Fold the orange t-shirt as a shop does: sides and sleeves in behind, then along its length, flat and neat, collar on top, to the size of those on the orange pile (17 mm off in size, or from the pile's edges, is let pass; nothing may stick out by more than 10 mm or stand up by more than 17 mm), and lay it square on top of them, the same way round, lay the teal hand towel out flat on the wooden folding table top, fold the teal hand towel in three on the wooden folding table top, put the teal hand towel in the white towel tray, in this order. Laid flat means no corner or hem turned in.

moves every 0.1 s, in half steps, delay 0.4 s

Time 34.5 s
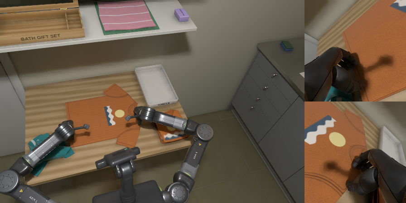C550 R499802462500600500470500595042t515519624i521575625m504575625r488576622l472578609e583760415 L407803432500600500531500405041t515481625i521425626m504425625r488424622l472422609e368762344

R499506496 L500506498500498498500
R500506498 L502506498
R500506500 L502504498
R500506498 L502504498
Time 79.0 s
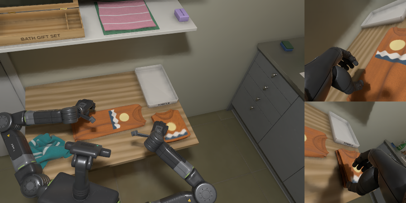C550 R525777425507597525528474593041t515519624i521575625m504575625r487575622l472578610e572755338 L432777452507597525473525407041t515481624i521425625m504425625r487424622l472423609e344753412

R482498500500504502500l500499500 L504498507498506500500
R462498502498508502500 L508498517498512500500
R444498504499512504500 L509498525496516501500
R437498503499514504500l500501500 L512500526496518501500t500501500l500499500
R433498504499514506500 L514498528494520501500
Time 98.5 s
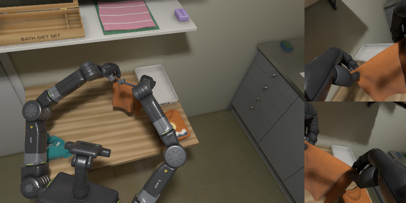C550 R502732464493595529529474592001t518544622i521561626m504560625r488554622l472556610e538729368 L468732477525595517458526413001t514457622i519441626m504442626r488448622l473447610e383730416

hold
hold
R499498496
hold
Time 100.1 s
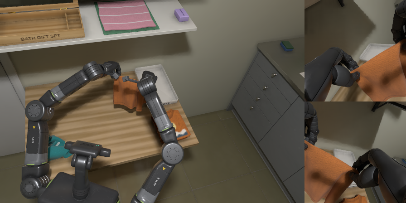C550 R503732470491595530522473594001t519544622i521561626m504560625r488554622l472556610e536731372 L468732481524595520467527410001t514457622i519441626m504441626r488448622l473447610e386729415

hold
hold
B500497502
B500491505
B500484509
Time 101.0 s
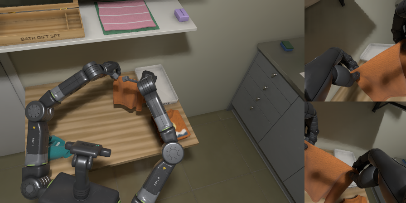C550 R503732471491595530521473594001t519544622i521561626m504560625r488554622l472556610e537731372 L468732481524595520468527409001t514457622i519441626m504441626r488448622l473447610e387729415

B500452525
B500448528
B500443531
B500439533
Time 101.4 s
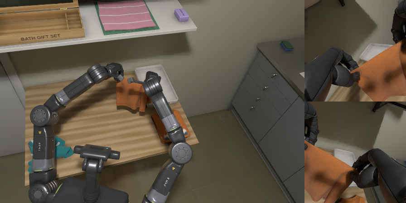C550 R508732470489595529517473595001t519544622i521561626m504560625r488554622l472556610e545732373 L472732478523595521472527408001t514457622i519441626m504441626r488448622l473447610e394729409

B500434535
B501431536
B501430537
B501427539
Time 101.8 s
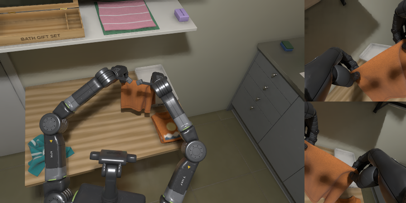C550 R516732469487595528509473596001t519544622i521561626m504560625r488554622l472556610e560731376 L480732475521595523480527406001t514457622i519441626m504441626r488448622l473447610e406729399

B501425541
B501424541
B501426539
B501425540
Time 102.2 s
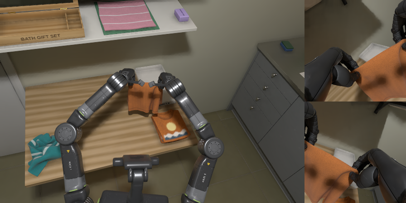C550 R526732469484595526498473596001t519544622i521561626m504560625r488554622l472556610e580731381 L490732471519595525491527404001t514457622i519441626m504441626r488448622l473447610e424729388

L502498498 B501427539
B500427539
B500430537
B500433536
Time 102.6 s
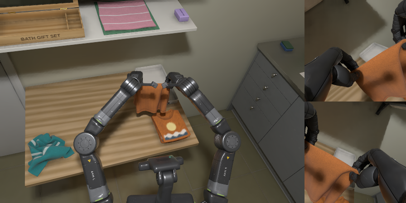C550 R537732470480595524487473595001t519544622i521561626m504559624r488554622l472556610e601731390 L501732468515595528502528404001t513457622i519441626m504441626r488448622l473447610e445729378

B501436534
B500441531
B500445529
B500451526
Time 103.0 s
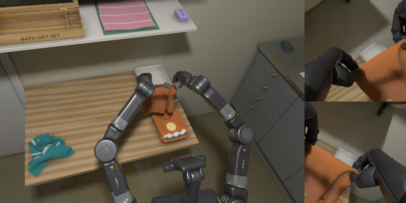C550 R547732473478595522476473593001t519544622i521561626m504559624r488554622l472556610e620732400 L512732466512595529513528405001t513457622i519441626m504441626r488448622l473447610e467730371

B500456524
B500462521
B500468517
B500474514
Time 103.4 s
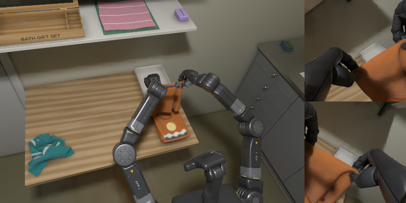C550 R556732476476595520468473591001t519544622i521561626m504559624r488554622l472556610e634732410 L521732466509595530521527406001t513457622i519441626m504441626r488448622l473447610e485730367

B500480511
Rt499522489 B500487507
hold
hold
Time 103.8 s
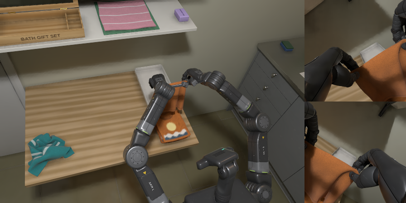C550 R560732478475595518463473589001t520544622i521561626m504559624r488554622l472556610e644731418 L526732466508595530527527408001t513457622i519441626m504441626r488448622l473447610e497729365

Ri499480492m501493497l500499500
hold
hold
hold
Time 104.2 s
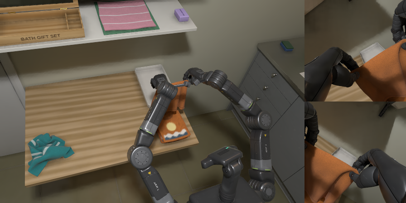C550 R562732479474595518461473588000t520544622i521561626m504559624r488554622l472556610e647731420 L528732467507595531528527408001t513457622i519441626m504441626r488448622l473447610e501729365

hold
hold
hold
hold
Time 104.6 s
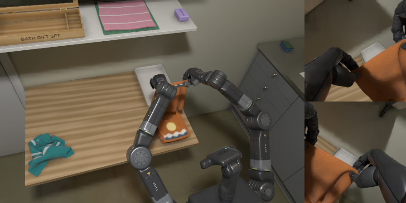C550 R561732479475595518461473588000t519544622i519561626m505559624r488554622l472555609e647731420 L527732466507595531528527408001t513457622i519441626m504441626r488448622l473447610e501729365

hold
hold
hold
hold
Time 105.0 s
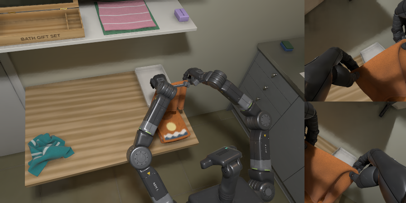C550 R561732479475595518461473588000t519544622i519561626m505559624r488554622l472555609e647731420 L527732466507595531528527408001t513457622i519441626m504441626r488448622l473447610e501729365

R496498509 L496498509
R492498520502500502500 L492498520502500502500
R488500529504500501500 L488500529504500501500
R486502532504500501500 L486502532504500501500
R486502532504500501500 L486502532504500501500
R486502532504500501500 L486500532505500503500
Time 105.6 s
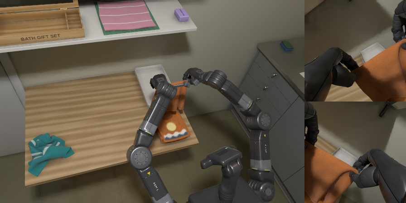C550 R561732480475595518461473588000t519544622i519561626m505559624r488554622l472555609e646731420 L527732467507595531528528408001t513457622i519441626m504441626r488448622l473447610e502730365

R486502532507502503500 L486502530505500503500
R486504530 L486504530507498503500
R488506529507500503500 L488508529506498501500
R489508525507500503500 L489508527506500501500
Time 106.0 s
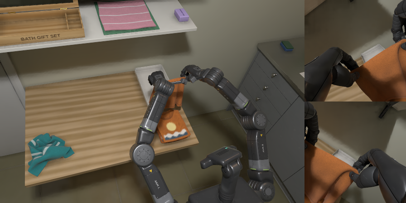C550 R558733486474594520461471587000t519544622i519561626m505559624r488554622l472555609e641733421 L524732473507594533528530409001t513457622i519441626m504441626r488448622l473447610e505731369

R491508523507500503500 L491510523507500503500
R492510518507500503500 L492512518507500503500
R495512513507500503500 L492512512507500503500
R498514509 L495514507507500503500
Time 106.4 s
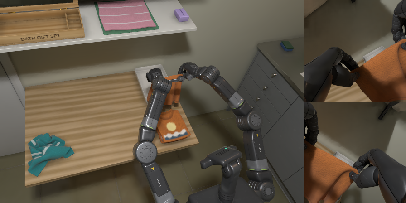C550 R555734493473593523462467587000t519544622i519561626m505559624r488554622l472555609e636734421 L521734480505593536528533410001t513457622i519441626m504441626r488448622l473447610e508733372

R500516502504502501500 L500516502
R501520496504500501500 L502520498504500501500e482510492
R504526489505500503500 L502526489
R507532484 L505532485504500501500
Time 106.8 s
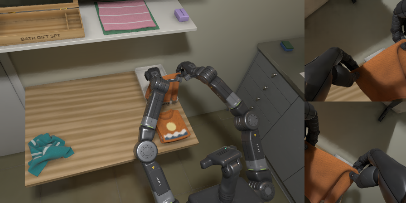C550 R553736497471592527462463585000t519545622i519561626m505559624r488554622l472555609e634736422 L519736484504592539527537411001t513457622i519441626m504441626r488448622l473447610e508736374

R508540480502500502500 L507538478
R509542477 L509542476
R511542475502500502500 L509542474502500500500
R511538473502500502500 L509540474
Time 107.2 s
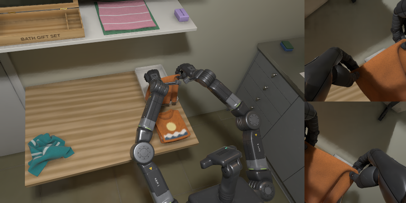C550 R553740497471591530463460584000t519545622i519561626m505559624r488554622l472555609e638738424 L519740485503591542527540412001t513457622i519441626m504441626r488448622l473447610e504737372

R511536473 L509534474502500502500e476508485
R510532471502500500500 L510530471502500502500
R512528471502500500500 L512526469502500502500
R513522466504500501500 L511524467502500502500
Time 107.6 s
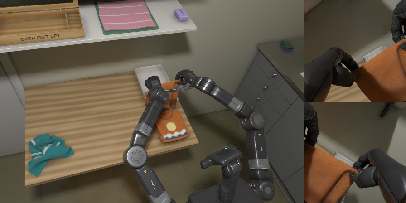C550 R554749494470590531464459583000t519545622i519561626m505559624r488554622l472555609e646742426 L521749481503590544527542413001t513457622i519441626m504441626r488448622l473447610e496740368

R515522466 L511524467502500502500
R513522464 L513524464
R513522464502500500500 L513522464502500500500
R513520464502500502500 L512520463502500502500
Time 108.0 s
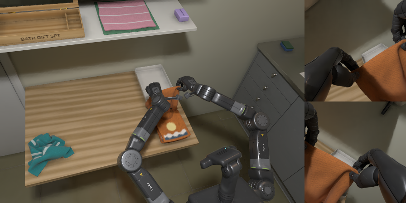C550 R556755489469589533464457583000t519545622i519561626m505559624r488554622l472555609e653744427 L522755476502589545526543414001t513457622i519441626m504441626r488448622l473447610e491741364

R515520464502500502500 L513520464502500502500e484504483
R515520466502500502500 L513520464502500502500e486502485
R513520466 L513520466
R512520469502500500500 L512520469502500500500
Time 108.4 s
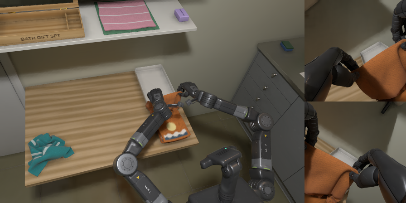C550 R558760483469589534464456582000t519545622i519561626m505559624r488554622l472555609e659745427 L525759471501588547526545414001t513457622i519441626m504441626r488448622l473447610e487743361

R510520471502500500500 L510520471502500500500
R510520471 L510518471502500502500
R511516473502500502500 L511516473502500502500
R511516473 L511516473
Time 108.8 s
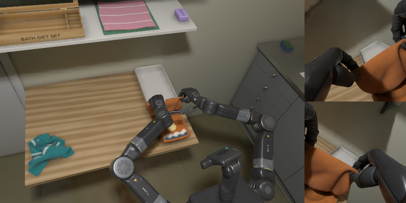C550 R561764477468588536465453581000t519545622i519561626m505559624r488554622l472555609e664747427 L527764464500588548525547415001t513457622i519441626m504441626r488448622l473447610e484744357

R509516476 L509518476502500500500
R507516478502500500500 L507516478
R507514478 L507514478502500502500
R508514480 L508512480e497500495
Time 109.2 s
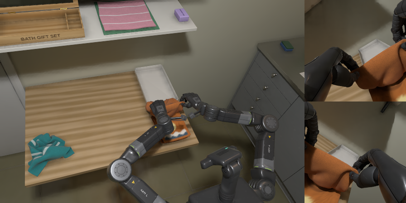C550 R563768471468587538465452580000t519545622i519561626m505559624r488554622l472555609e666748427 L529768458500587550525548416001t513457622i519441626m504441626r488448622l473447610e481745355

R508512482502500502500 L508512480
R507510484 L507510484
R504504489 L504504489
hold
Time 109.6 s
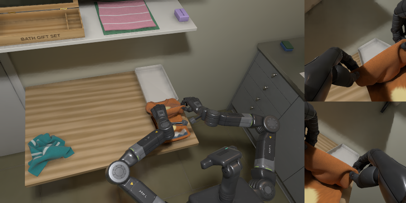C550 R564772467468586539465451580000t519545622i519561626m505559624r488554622l472555609e669750427 L530772455500586551525549417001t513457622i519441626m504441626r488448622l473447610e479747353

hold
hold
hold
hold
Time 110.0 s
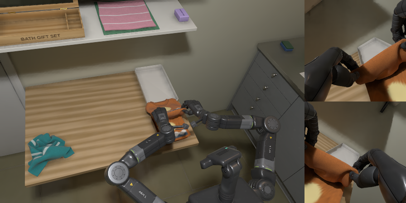C550 R566774464467586540465450579000t519545622i519561626m505559624r488554622l472555609e670751427 L532774451499586551525550417001t513457622i519441626m504441626r488448622l473447610e479747352

R500496498
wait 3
R504502491e503494497 L502502491502500500500
R507508486e508500498 L505508485
R508512480502500502500e506502499 L506514478502498502500
R509516477502500502500e509514502 L509516477502498502500
R509518476e511512502 L509518476502500502500
R511518473502500502500 L511516473504500501500
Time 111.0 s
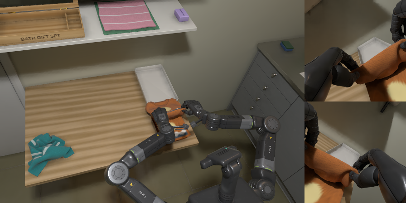C550 R565774464467586539465450579000t519545622i519561626m505559624r488554622l472555609e670751427 L532774451500586551525550417001t513457622i519441626m504441626r488448622l473447610e479747352

R512520471 L510520469
R514522468504500501500 L512522469502500502500
R514522468 L512524469502500502500
R513522466 L514522468
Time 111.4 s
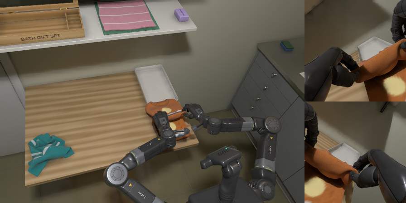C550 R567777460466585540466449579000t519545622i519561626m505559624r488554622l472555609e672752427 L533778447499585553525551418001t513457622i519441626m504441626r488448622l473447610e478749351

R511522467502498502500 L511522467504500501500
R513522466504498501500 L511522467
R514522468504500501500 L511522467504500501500
R512520469 L512520469e498506500
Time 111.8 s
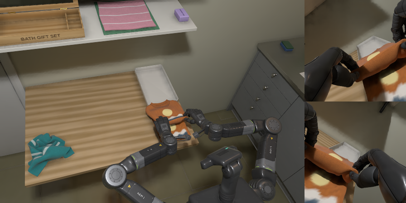C550 R569781455466584542466447578000t519545622i519561626m505559624r488554622l472555609e673754427 L535782442498584554525553419001t513457622i519441626m504441626r488448622l473447610e476751350

R512522469502500502500 L512520469504500501500
R510520469504500501500 L512518469
R510516471504500501500 L512518471504500501500
R509514474e496500501 L511516473
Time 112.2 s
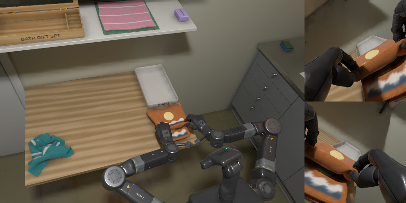C550 R572786448465582544466445576000t519545622i519561626m505559624r488554622l472555609e675756427 L537787436498582557524555420001t513457622i519441626m504441626r488448622l473447610e475754350

R509512477502500502500e498502500 L507514478502500502500
R508510482 L506510480502500502500
R505506487 L503506487
L503502493
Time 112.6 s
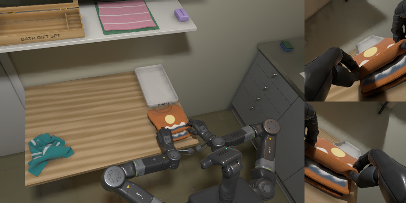C550 R574791443464581546466443575000t519545622i519561626m505559624r488554622l472555609e674759428 L540791430497581559524558422001t513457622i519441626m504441626r488448622l473447610e475756350

hold
hold
hold
R502498500502500500500t499519490i501481493m500494497r500501500l500501500 Lt505478490i501518493m501510495
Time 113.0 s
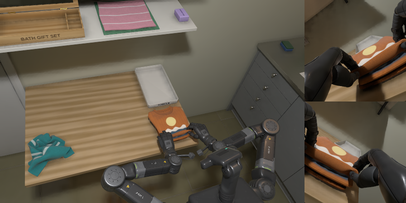C550 R575793439463580547467442574000t519545622i519561626m505559624r488554622l472555609e674759428 L541793427497580560523559423001t513457622i519441626m504441626r488448622l473447610e475757351

Rt498507497i501488496m500497499r500503500l500504500 Lt504489496i501511496m501506497r500497500l500497500
Rt496492502i501498499m499502501r500508500l500508500 Lt502505501i501501499m500500498r500492500l499492500
R500498498t495489502i500500499l500506500 Lt501508502m500501499r500493500l500495499
Rt495485502i500505499m500506500r500508500l500507500 Lt501514501i499495499m500495499r500492500l500494500
Rt497490501i500502500m500502500r500502500l500502500 L500496498t500509501i499497500m500498500r500497500
Rt499492500i500505500m500505500r500505500l500506500 Lt500510500i500493500m500494500r500493500l500492500
